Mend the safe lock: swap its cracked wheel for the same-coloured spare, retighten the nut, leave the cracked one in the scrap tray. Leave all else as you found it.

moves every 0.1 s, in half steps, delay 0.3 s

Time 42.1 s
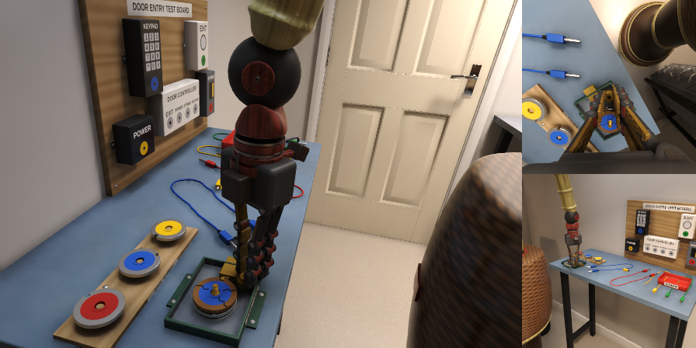C526 R503585347500600500573500431016e541418339

R504478500
R503484501
hold
R501496502
hold
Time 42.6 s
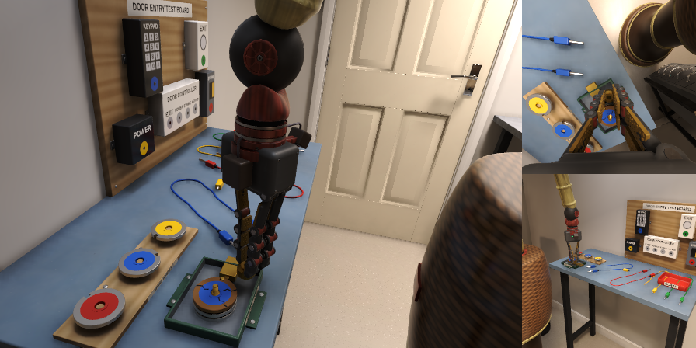C526 R503579347500600500573500431016e545414338

hold
hold
R504490507500510500500
R503482514500522500500
R501482520498532501500
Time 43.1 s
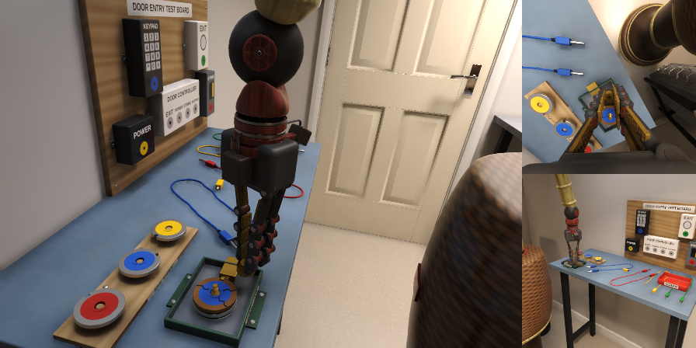C526 R503579347500600500573500431016e545414338

R502484521499538503500
R502488529498546505500
R502488533498552508500
R503490535495558512500
R502490538493564517500
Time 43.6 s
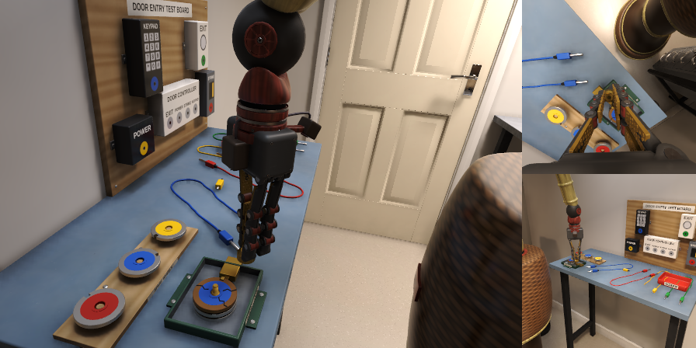C526 R503576351498600500553501415016e547412340

R502492542491568521500
R503494544487572523500
R501494545483574523500
R501494545478572523500
R501496545475574525500
